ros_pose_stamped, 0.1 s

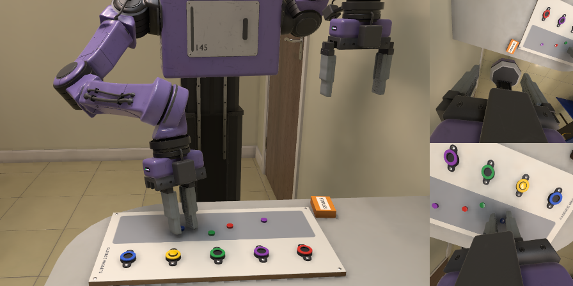R 626 -166 15, 23 10 -97, 41 -91 0, 22. L 560 161 230, 0 0 -100, 0 -100 0, 94. Camera 1230 -215 379, -93 16 -33, 17 99 0
right_pose: {position: {x: 0.6257, y: -0.1658, z: 0.0152}, orientation: {x: -0.970, y: -0.206, z: -0.126, w: 0.027}}
right_gripper: {position: 0.0222}
left_pose: {position: {x: 0.5604, y: 0.1613, z: 0.2302}, orientation: {x: -1.000, y: 0.000, z: 0.000, w: 0.000}}
left_gripper: {position: 0.0940}

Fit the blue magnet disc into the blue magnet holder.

right_pose: {position: {x: 0.6257, y: -0.1657, z: 0.0150}, orientation: {x: -0.970, y: -0.206, z: -0.126, w: 0.027}}
right_gripper: {position: 0.0000}
left_pose: {position: {x: 0.5602, y: 0.1613, z: 0.2304}, orientation: {x: -1.000, y: 0.000, z: 0.000, w: 0.000}}
